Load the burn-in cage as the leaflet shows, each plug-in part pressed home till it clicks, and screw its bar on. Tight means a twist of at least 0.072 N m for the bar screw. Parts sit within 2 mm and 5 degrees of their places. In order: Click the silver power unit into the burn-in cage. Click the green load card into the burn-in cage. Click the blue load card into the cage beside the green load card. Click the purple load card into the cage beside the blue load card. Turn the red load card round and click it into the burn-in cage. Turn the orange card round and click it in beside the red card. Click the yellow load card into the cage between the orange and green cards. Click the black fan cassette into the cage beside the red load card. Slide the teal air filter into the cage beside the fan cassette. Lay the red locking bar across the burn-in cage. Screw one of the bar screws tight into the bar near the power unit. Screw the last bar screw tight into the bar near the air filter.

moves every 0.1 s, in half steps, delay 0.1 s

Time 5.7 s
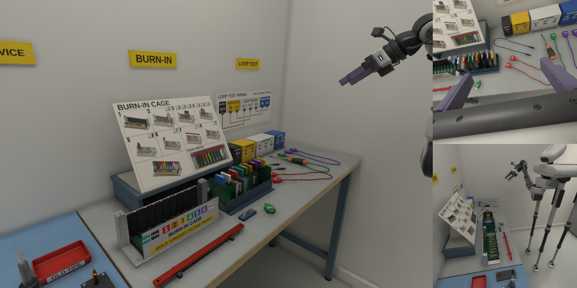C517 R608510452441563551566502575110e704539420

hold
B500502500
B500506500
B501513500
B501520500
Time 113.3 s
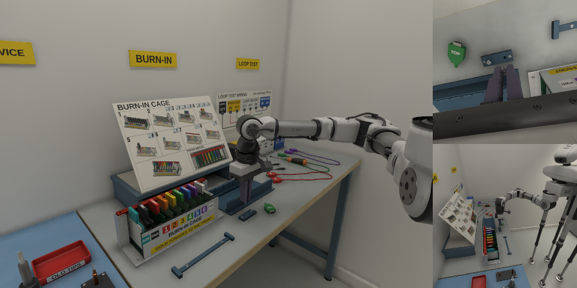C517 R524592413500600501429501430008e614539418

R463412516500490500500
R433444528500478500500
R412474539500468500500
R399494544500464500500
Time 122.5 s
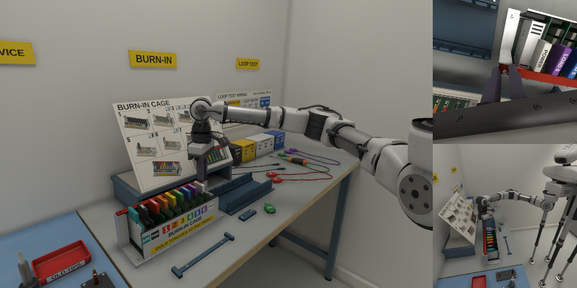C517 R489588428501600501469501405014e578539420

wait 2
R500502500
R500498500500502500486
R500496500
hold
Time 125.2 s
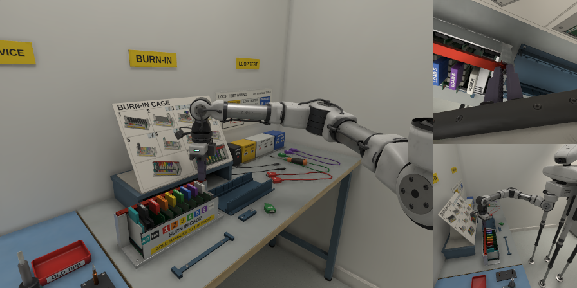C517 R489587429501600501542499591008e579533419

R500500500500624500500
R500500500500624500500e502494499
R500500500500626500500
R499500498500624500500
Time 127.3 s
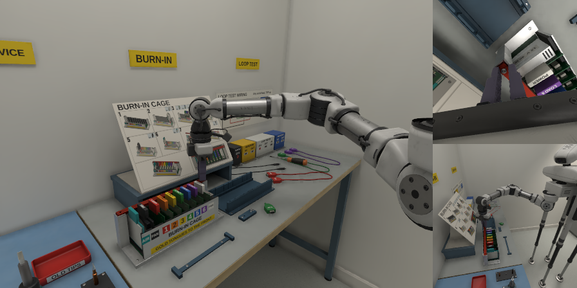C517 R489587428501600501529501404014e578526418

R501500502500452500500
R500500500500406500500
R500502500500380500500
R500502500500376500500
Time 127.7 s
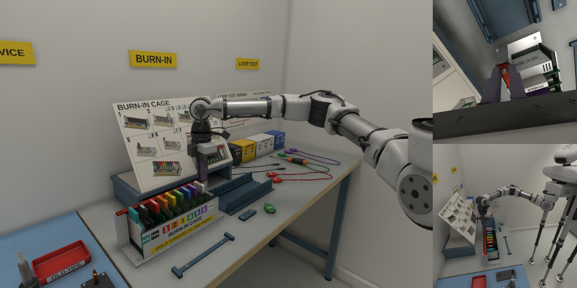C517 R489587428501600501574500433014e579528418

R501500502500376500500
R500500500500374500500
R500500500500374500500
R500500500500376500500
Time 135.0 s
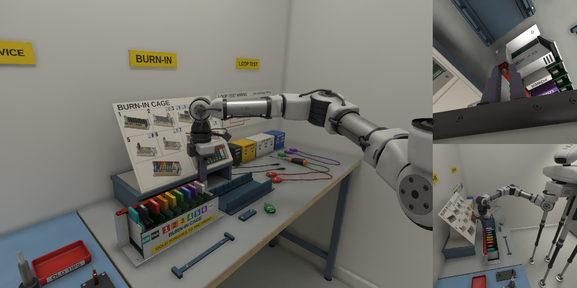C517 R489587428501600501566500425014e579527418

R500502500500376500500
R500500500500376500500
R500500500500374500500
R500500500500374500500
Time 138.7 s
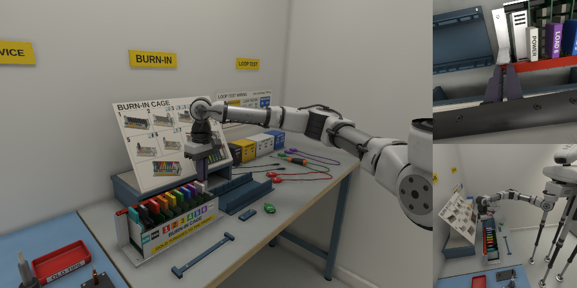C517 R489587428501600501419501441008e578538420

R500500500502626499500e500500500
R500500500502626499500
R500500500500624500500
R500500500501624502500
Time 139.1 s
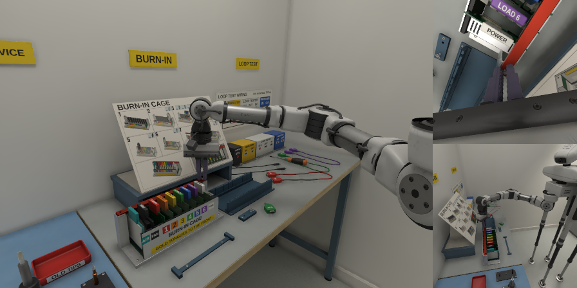C517 R489587428501600501403501525008e578537420

R500500500500626500500
R500500500500626500500
R502500499500626500500
R502500499500624500500
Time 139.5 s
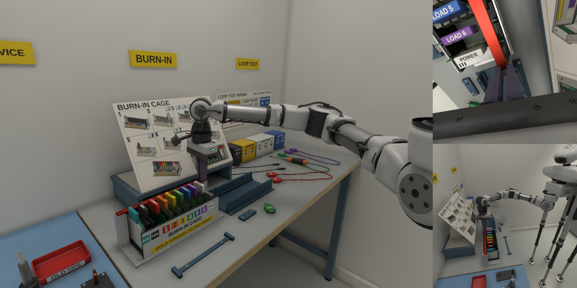C517 R489587428501600501457500590008e579535419

R502500499500624500500
R502500499500624500500
R502500499500626500500e500498500
R502500499500626500500
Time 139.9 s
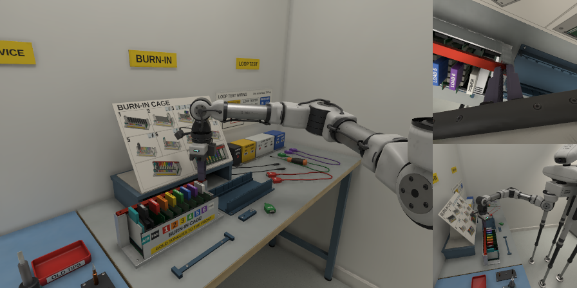C517 R489587429500600501551499586008e579533419

R502500499500626500500
R502500499500624500500
R502500499500624500500
R501500497500624500500
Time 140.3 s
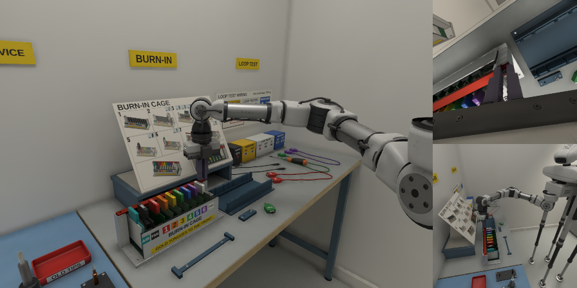C517 R489587429500600501596499527008e579531419

R501500497500626500500
R501500497498626501500
R499500498498626501500
R499500498500624500500e501490497
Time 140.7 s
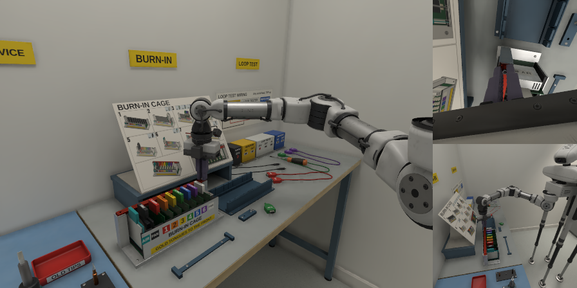C517 R489588429500600501575501434008e579528418

R499500498500616500500
R499500498500576500500
R499500498500532500500
hold
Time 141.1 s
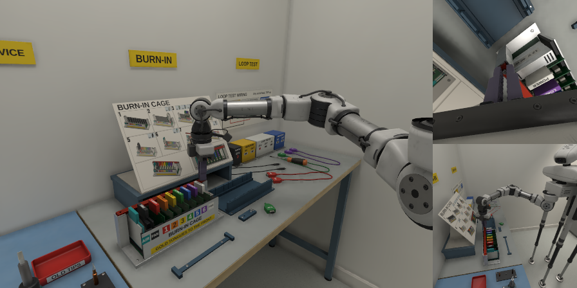C517 R489588429501600502530501404008e579527418

hold
R499500498498498501510
R499500498498500501506
R499498498
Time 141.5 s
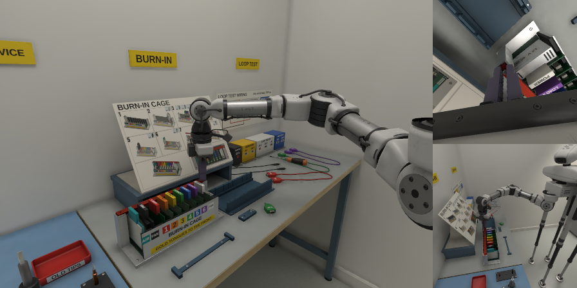C517 R489588429501600501528501404010e579527418

hold
R500500500500490500500
R501500502500450500500
R501502502500406500500
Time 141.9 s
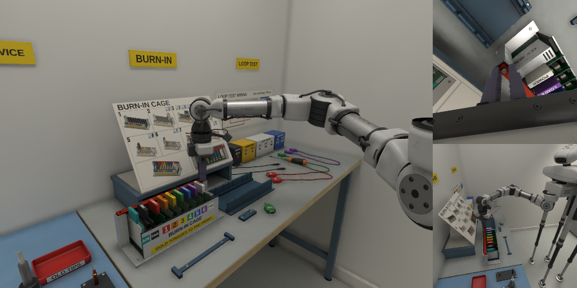C517 R489587428500600501549501413014e579527418

R500500500500380500500
R500500500500374500500
R500500500500374500500
R500502500500376500500
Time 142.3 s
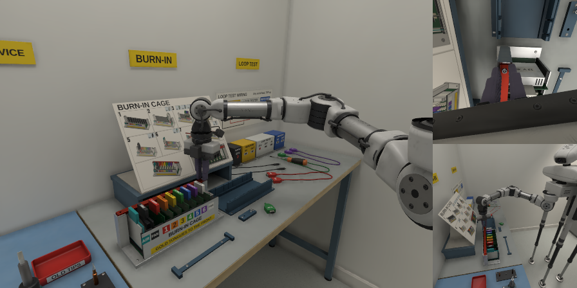C517 R489587428500600501596500471014e579530419

R500500500502376499500
R500500500500374500500
R500500500500374500500
R500500500500374500500
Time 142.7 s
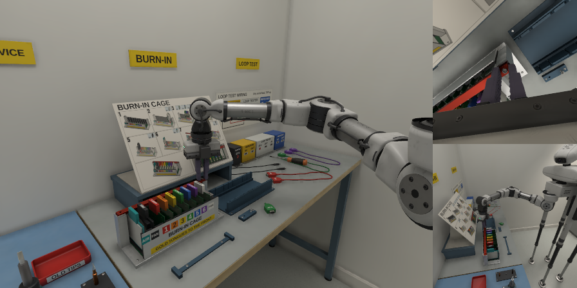C517 R489588428500600501584499554014e579532419

R500500500500374500500
R500500500500374500500
R500500500500374500500
R500500500500374500500
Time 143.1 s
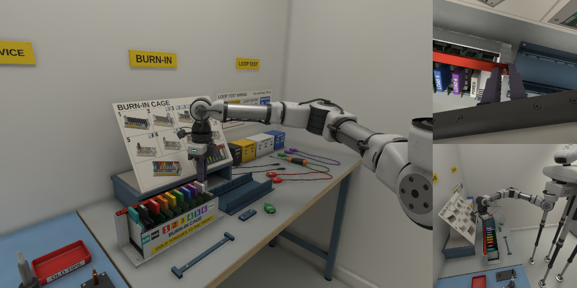C517 R489587428501600501501499600014e579534419

R500500500500374500500
R500500500500374500500e496516502
R500500500500374500500
R500500500500374500500
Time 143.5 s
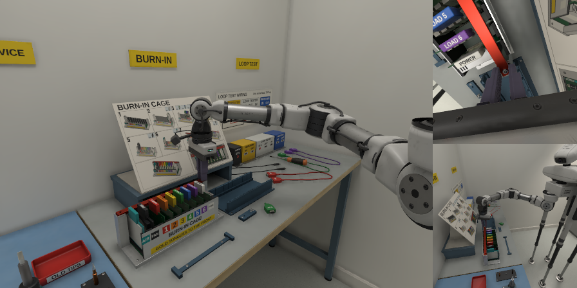C517 R489587428500600501423500564014e579537420

R500500500500374500500
R500500500500374500500
R500500500500376500500
R501500502502376499500
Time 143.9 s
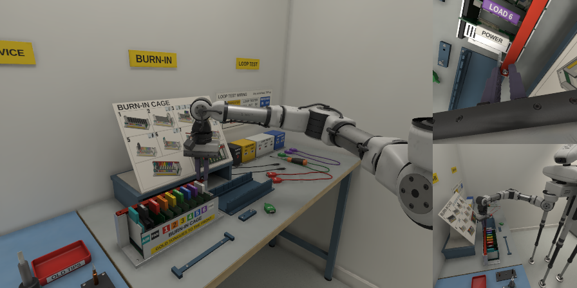C517 R489587428500600501400500493014e579538420

R500500500502374499500
R500500500500382500500
R500500500499422498500
hold
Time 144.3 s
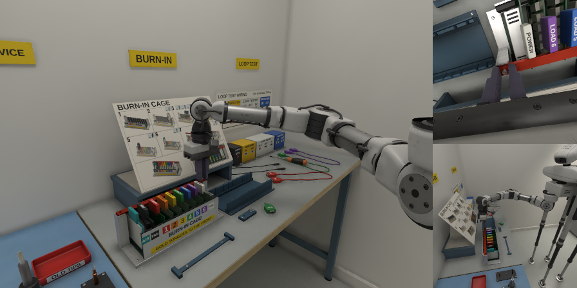C517 R489587429501600501434501425014e579538420

R500500500500494500500
hold
hold
R499500498500502500486
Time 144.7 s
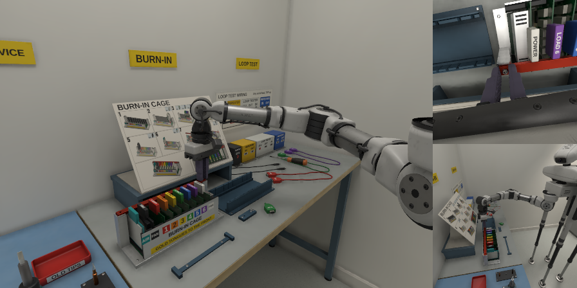C517 R489587429501600501434501424014e579538420

hold
R500500500500500500500
hold
hold
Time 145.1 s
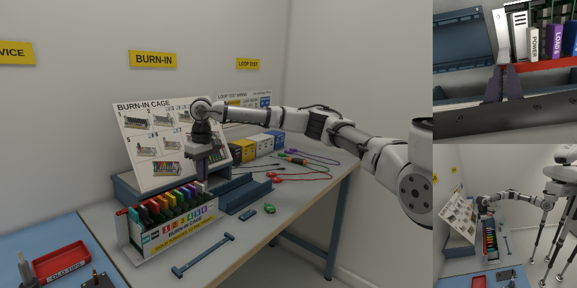C517 R489587428501600501434501425008e579538420

hold
R500500500500508500500
R500500500500548500500
R500500500500594500500
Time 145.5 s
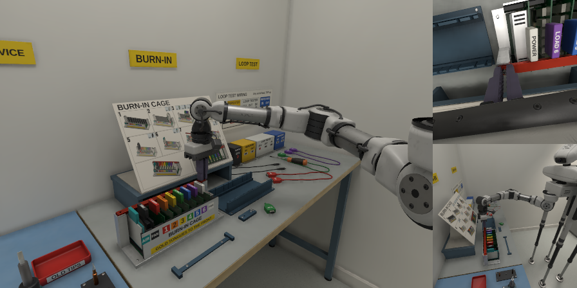C517 R489587428501600501426501433007e579538420

R500500500500620500500e500500500
R500500500500624500500
R500500500500626500500
R500502500500626500500
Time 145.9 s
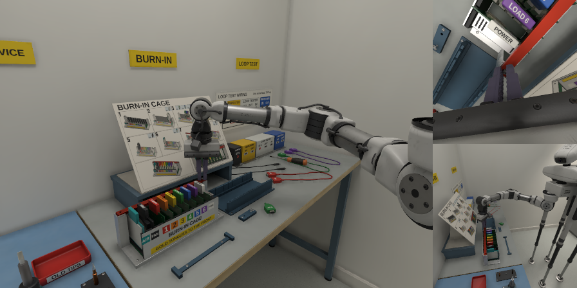C517 R489587428501600501403500523007e578537420

R501502502500626500500
R501502502500626500500
R501502502500626500500
R502502499500626500500e500498500
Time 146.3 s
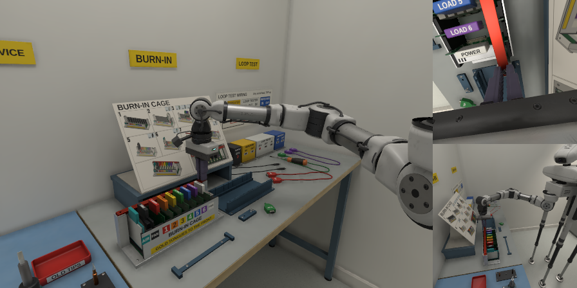C517 R489587428500600501446500584007e579535419

R502502499502626499500
R502502499500624500500
R502502499500624500500
R502502499500626500500
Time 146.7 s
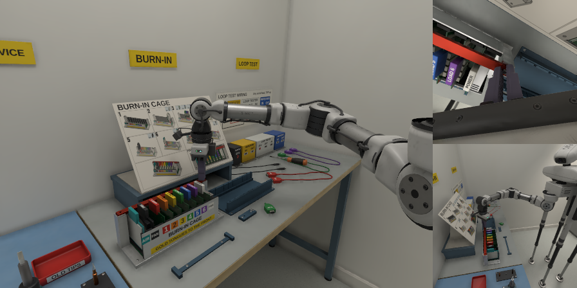C517 R489587429500600501540499592008e579534419

R502502499499628498500
R500502500500628500500e497494499
R498502501500626500500
R498502501500626500500
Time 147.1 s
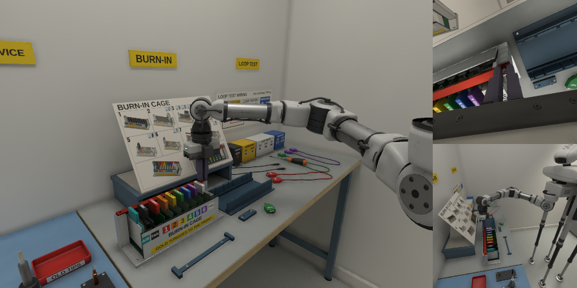C517 R489587428501600501592499538007e579532419

R500502500500626500500
R500502500500626500500
R500502500500626500500
R500502500500626500500e499490498
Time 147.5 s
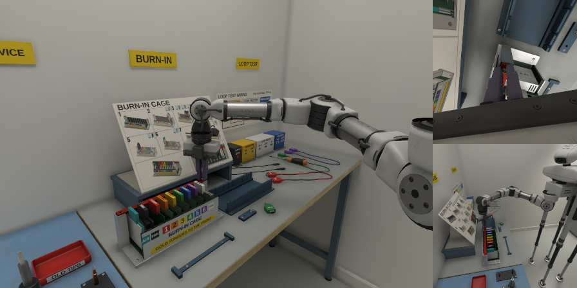C517 R489587429500600501588500453008e579529419

R500504500500626500500
R500504500500620500500
R500504500500578500500
R499504498500532500500
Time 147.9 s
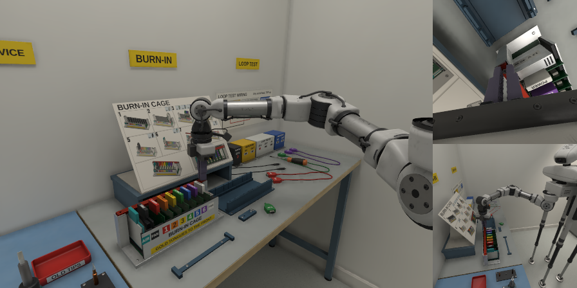C517 R489587429501600501532501405007e579527418

hold
hold
R499502498500500500510
R499500498500500500506
hold
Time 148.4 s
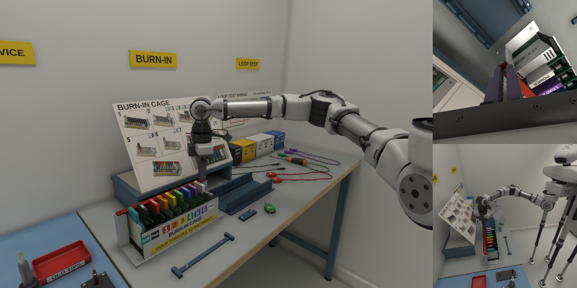C517 R489587429501600502529501404008e579527418

hold
R500500500
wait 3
R500484500
R500464500
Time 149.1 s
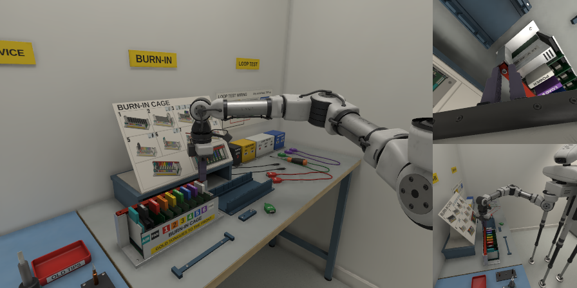C517 R489587428501600501529501404013e579526418

R506442499500494500500
R516434496500484500500
R535452492500452500500
R553484489497418499504e554508507
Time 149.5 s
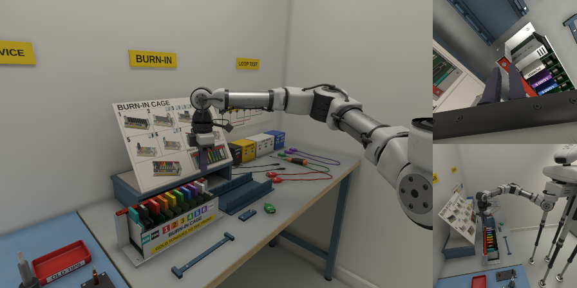C517 R493575428500600502543501410013e582521417

R567506486499398498500e567522509
R571510484500394500500e570526507
R573512483500394500500
R571512484499394498500
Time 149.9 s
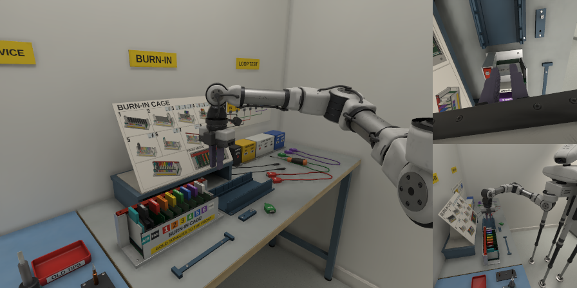C517 R507577424500600501592500461017e596526418

R571512484499394498500
R569514485500394500500
R566518487500394500500
R560526488499398498500
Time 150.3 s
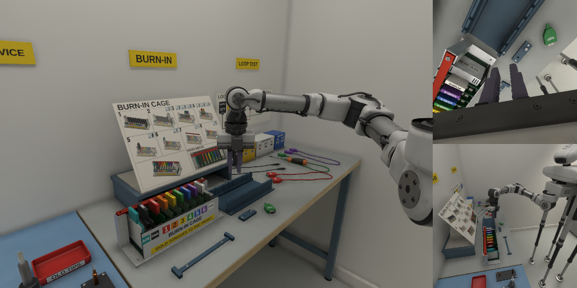C517 R521580421500600501594500533017e610531417

R551546488499418498500
R543570490500444500500
R528592494500470500500
R512598498
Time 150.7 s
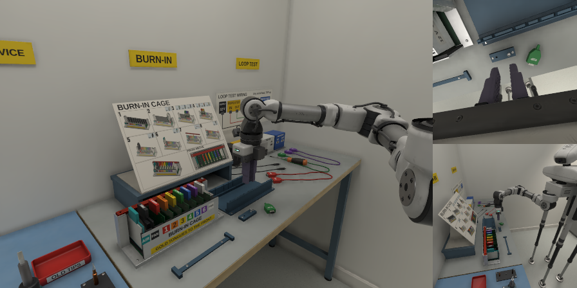C517 R529590419500600501572499569017e619539416

R503582501e504548503
R500556500
R500526500
R500508500
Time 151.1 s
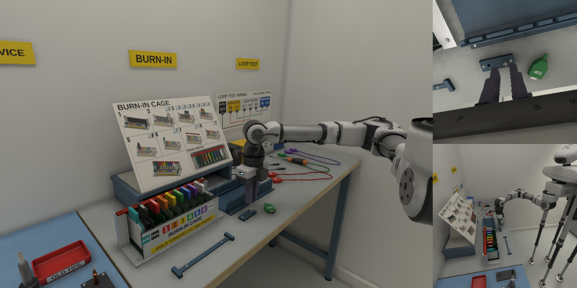C517 R530605419501600500571499571017e620547416

hold
hold
R501512502
R501526502
R503532501
